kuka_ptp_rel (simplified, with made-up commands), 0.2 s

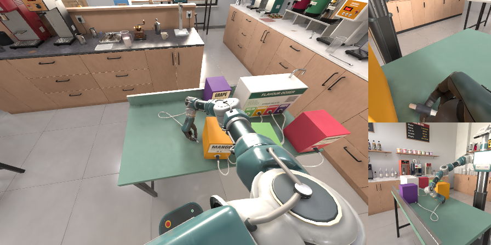R joints 64 28 -103 35 -54 97 85, 455 -246 13, -55 -23 -80, -32 94 -4, 2, tips 16 34 123, 16 59 124, 7 44 68, -10 40 60, -21 40 55. Torso joints 837. Base. Camera 122 -34 690, 56 -24 -80, -40 -92 0

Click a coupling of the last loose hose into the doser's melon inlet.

GRIP(0.0)
SET_thumb({thumb_x 0.4, thumb_y 4.1, thumb_z -1.1})
SET_index({index_x 0.3, index_y -3.7, index_z -1.0})
SET_middle({middle_x 0.1, middle_y 0.1, middle_z -2.2})
SET_ring({ring_x 0.1, ring_y 1.0, ring_z -1.9})
SET_little({little_x -0.4, little_y 0.1, little_z -1.7})
